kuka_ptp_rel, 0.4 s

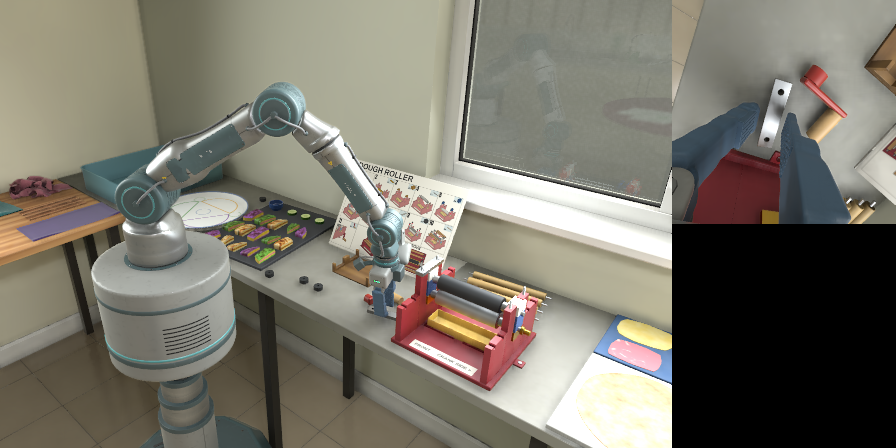R joints 129 51 93 17 33 6, -317 -500 33, 9 -14 -99, 51 -84 17, 32. Torso joints 214. Base. Camera -1252 244 838, 77 -48 -43, -53 -85 0

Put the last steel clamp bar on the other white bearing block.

PTP_REL {A1 -0.21, A2 1.84, A3 -0.39, A4 0.50, A5 -1.88, A6 -0.04}
